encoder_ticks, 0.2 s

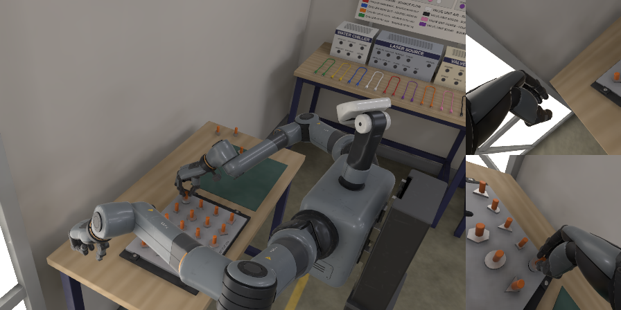R joints 66 49 -76 113 41 -59 60, 580 6 58, 5 0 -100, 88 48 4, 4, tips 17 35 123, 24 55 124, 6 56 124, -13 42 57. L joints 50 119 -57 120 94 -41 25, 522 456 187, 0 0 -100, -100 0 0, 23, tips 17 -27 124, 25 -66 125, 6 -66 124, -13 -40 66. Torso joints 634. Base. Camera -109 901 1043, 41 -71 -58, -82 -56 10
2798,2610,1187,3330,2513,1380,2730,4,17,35,123,24,55,124,6,56,124,-13,42,57,2619,3402,1403,3413,3122,1582,2338,23,17,-27,124,25,-66,125,6,-66,124,-13,-40,66,634,0,0,2048

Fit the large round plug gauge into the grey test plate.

2792,2606,1184,3325,2505,1384,2731,0,18,44,120,24,50,123,6,51,122,-13,41,57,2619,3402,1402,3413,3123,1583,2338,23,17,-27,124,25,-66,125,6,-66,124,-13,-41,66,634,0,0,2048
